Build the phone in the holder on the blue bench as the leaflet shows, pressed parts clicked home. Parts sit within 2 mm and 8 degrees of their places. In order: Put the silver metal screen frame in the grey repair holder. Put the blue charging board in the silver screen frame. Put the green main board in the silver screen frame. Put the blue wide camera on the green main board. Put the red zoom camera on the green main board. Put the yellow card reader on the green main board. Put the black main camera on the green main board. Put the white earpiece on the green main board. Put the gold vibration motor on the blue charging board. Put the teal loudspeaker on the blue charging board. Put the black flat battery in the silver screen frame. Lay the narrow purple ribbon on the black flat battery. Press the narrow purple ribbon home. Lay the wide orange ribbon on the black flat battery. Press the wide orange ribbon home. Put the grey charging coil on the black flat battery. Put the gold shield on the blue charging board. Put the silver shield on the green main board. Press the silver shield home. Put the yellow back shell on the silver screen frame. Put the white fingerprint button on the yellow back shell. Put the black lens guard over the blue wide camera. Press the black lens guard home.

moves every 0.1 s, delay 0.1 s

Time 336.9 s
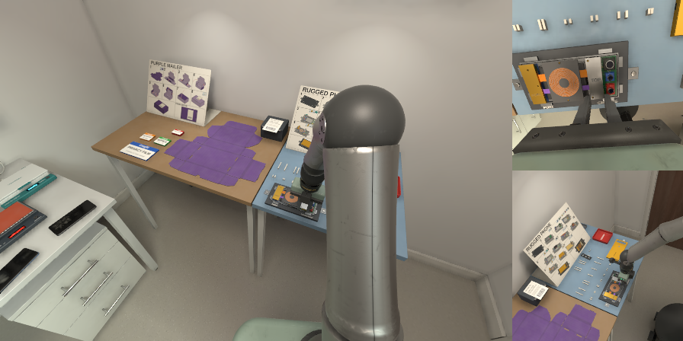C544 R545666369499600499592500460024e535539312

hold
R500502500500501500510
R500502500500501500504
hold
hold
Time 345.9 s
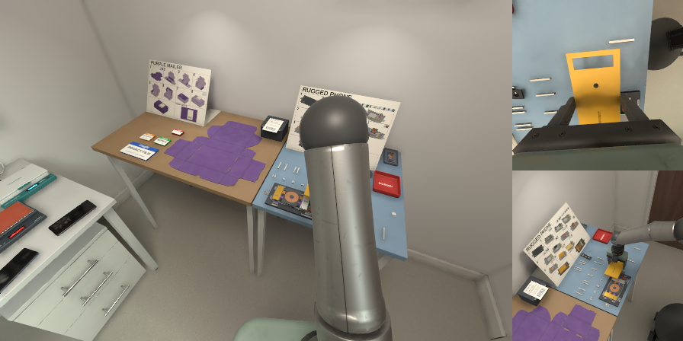C544 R563660381500600500460500408081e527546319

R451504502500499500500
R455505502
R462507502
R471509502
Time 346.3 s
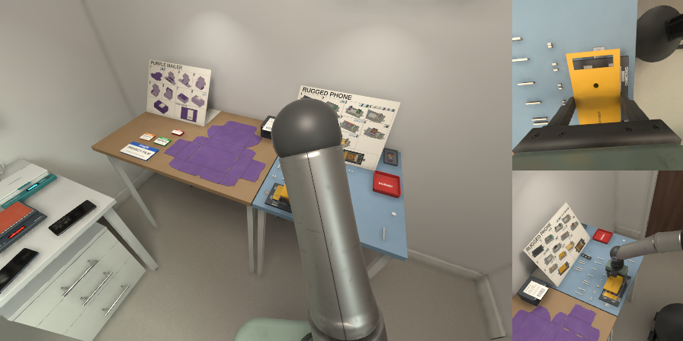C544 R543662381500600500461500408081e518546316

R484506501
R495502500
R500500500
hold
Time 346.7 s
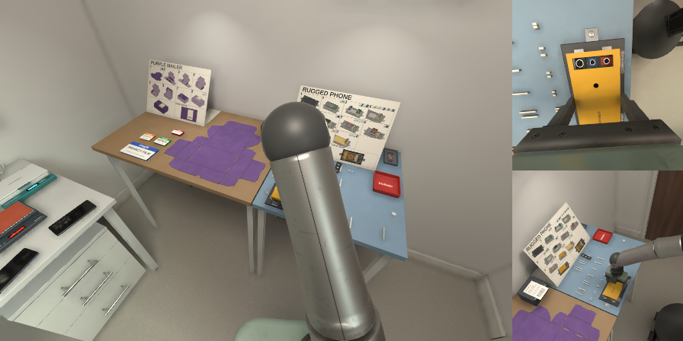C544 R539664382500600500461500408081e516547316

hold
R500501500
R500503500500500499500
R500506500
R500508500
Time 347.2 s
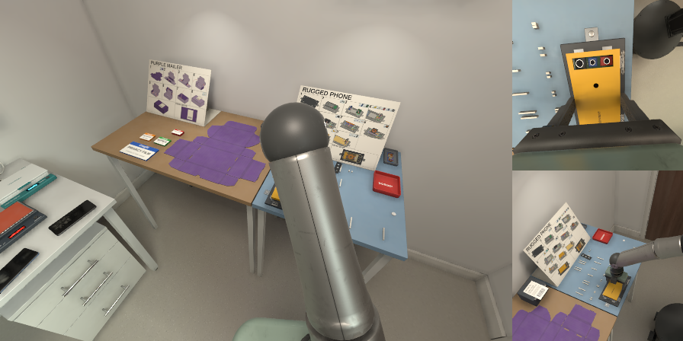C544 R539665382501600500461500408081e516547316

R501506500
R500504500
R500505500
R500508500
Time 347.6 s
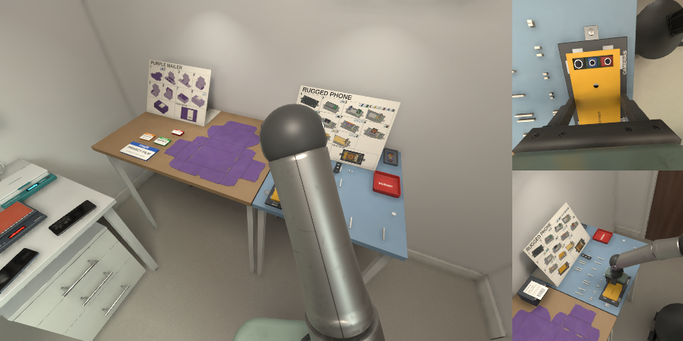C544 R539667382500600500461500408081e515548318

R500511500
R500514500
R500515500
R500513500
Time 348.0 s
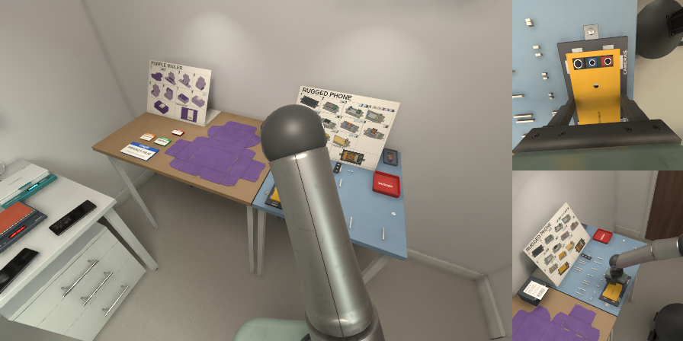C544 R539668382500600500461500408081e516549319

R500508500
R500504499
R501503499
R501502500
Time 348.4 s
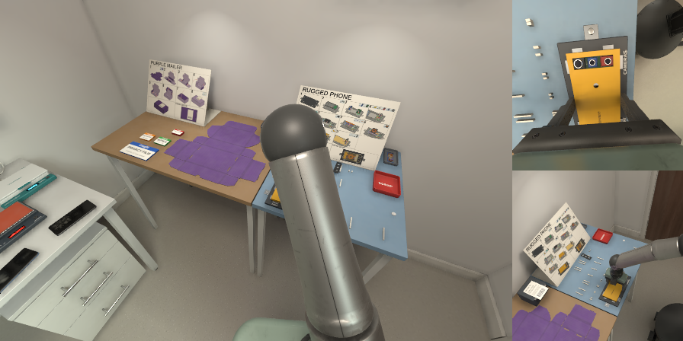C544 R539667382500600500461500408081e516549318

hold
hold
R500500500
R500498500
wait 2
R500499500
R500501500500500500510
R500501500500500500506
hold
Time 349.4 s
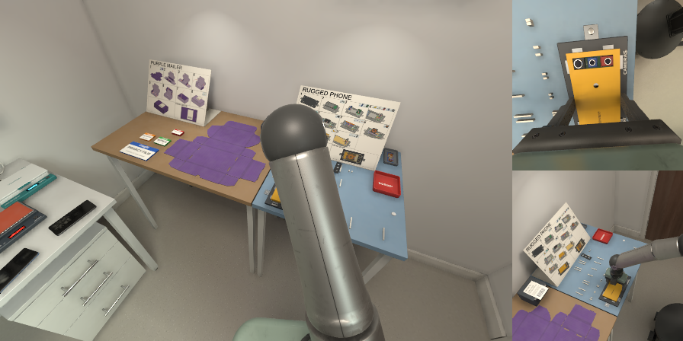C544 R539668382500600500461500408091e516549318

hold
R500499500
R500496500
R500492500
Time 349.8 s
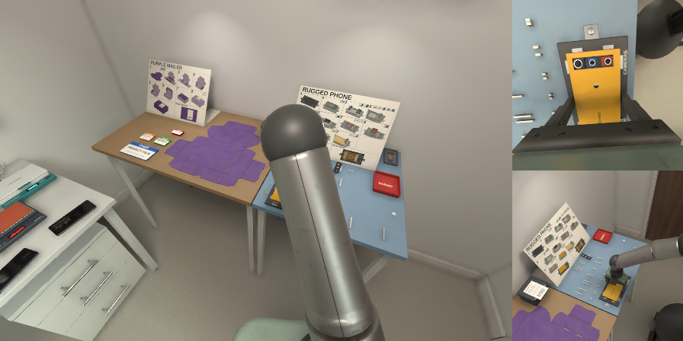C544 R539668382500600500461500408087e516549318

R500489500
R505487499500500500488
R529489495
R555493491500499500488
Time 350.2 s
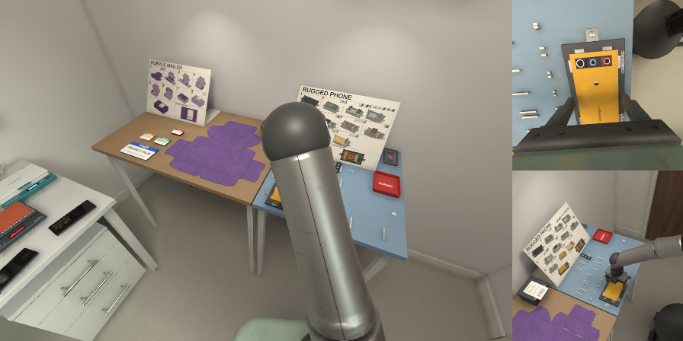C544 R540663382500600500461500408075e516546316

R566496489
R566498488500499500488
R565499489499498500500
R563500490499498500488
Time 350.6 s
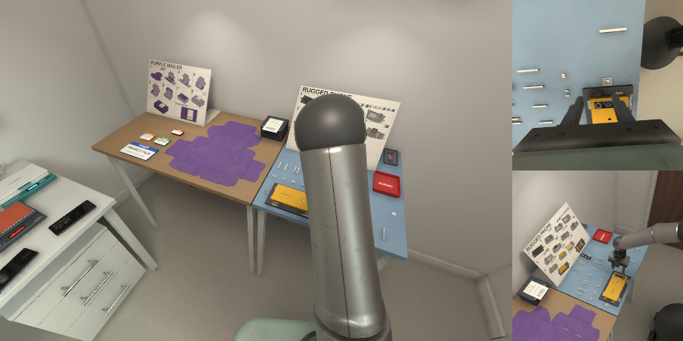C544 R567661377500600500462500407051e530544318

R561500490
R559500490501499500488
R556500490e528508507
R553501491500499499496e527510507
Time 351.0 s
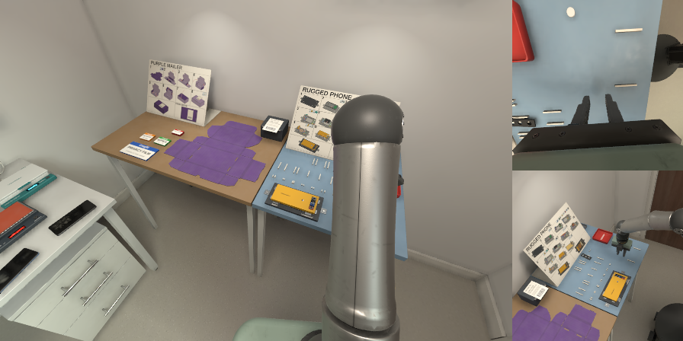C544 R597661372500600500465500406027e548548322

R549501492e528510505
R547501491500499500500e528511505
R543501493
R539502494500499500500
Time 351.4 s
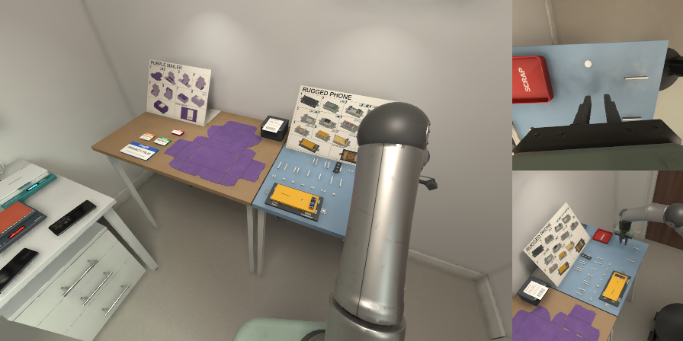C544 R619661369500600500466500406023e560552324

R534502494
R529503495
R517502497
hold
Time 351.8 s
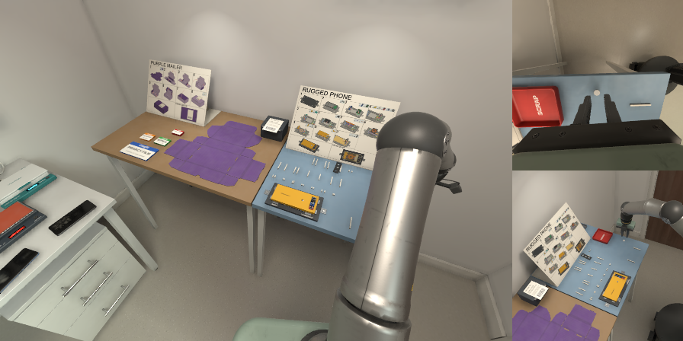C544 R632662367500600500467500406023e568556325

hold
hold
R494510503500499500500
R488520505
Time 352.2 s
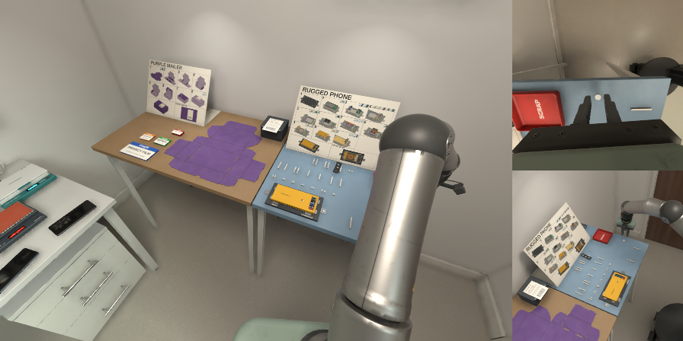C544 R634662366500600500467500406023e568556325

R491521504
R498515500
R500510499
R500506500
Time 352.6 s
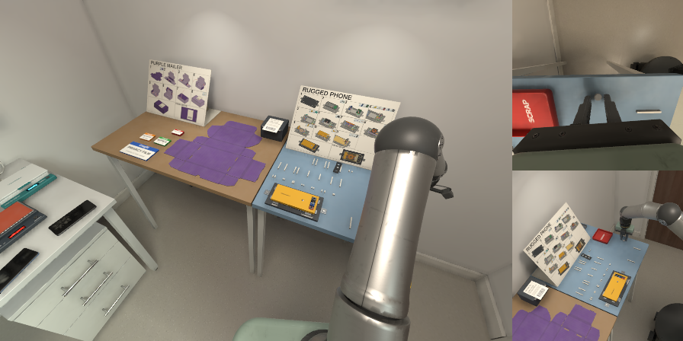C544 R631670367500600500468500405023e568560328

hold
hold
hold
R500500500500500500484
hold
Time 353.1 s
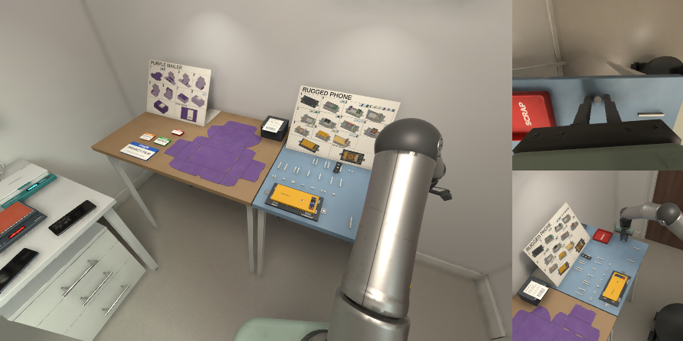C544 R631671368500600500468500405023e569560328

hold
hold
R500499500
R500496500
R500492500
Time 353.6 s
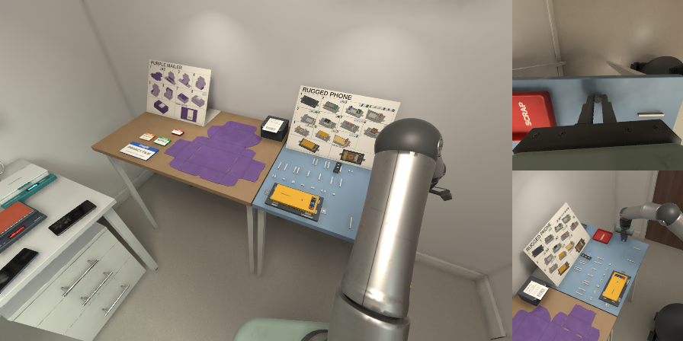C544 R631671368500600500468500405013e569560328

R500488500
R499487500
R500487500
R500490500
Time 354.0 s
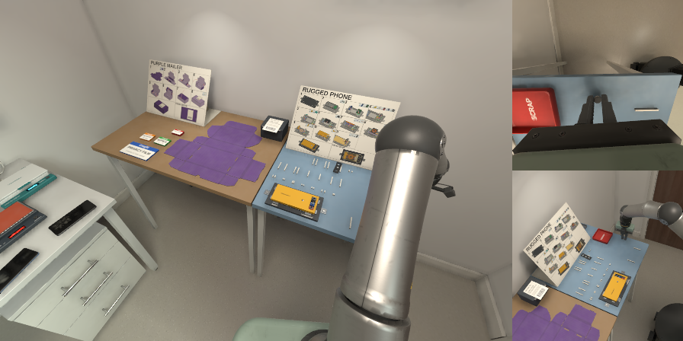C544 R630666368500600500468500405013e567557326

hold
hold
hold
R488495502
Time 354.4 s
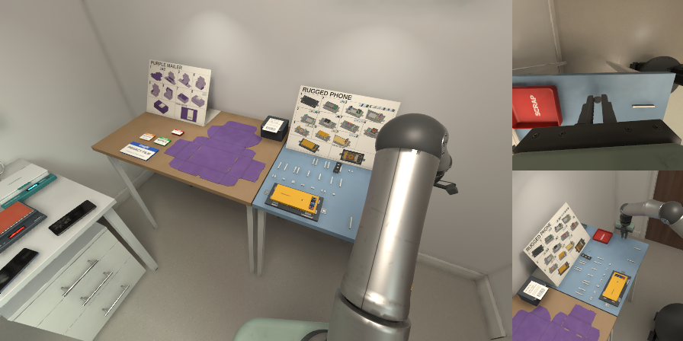C544 R630664368500600500468500405013e567556326

R474491504
R463491505
R457495506
R451496507
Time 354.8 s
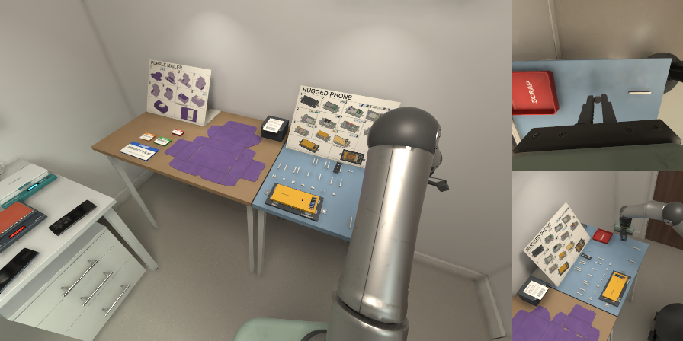C544 R618661369500600500468500405013e557550323

R447497507
R445498507
R443499508
R441500509
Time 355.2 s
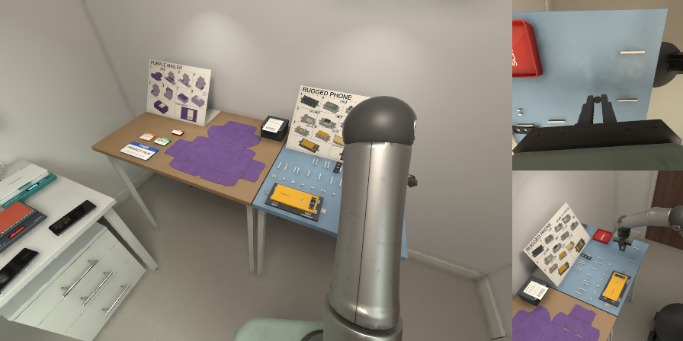C544 R594660372500600500468500405013e543545320

R441500508
R444501507
R446502507
R450503508
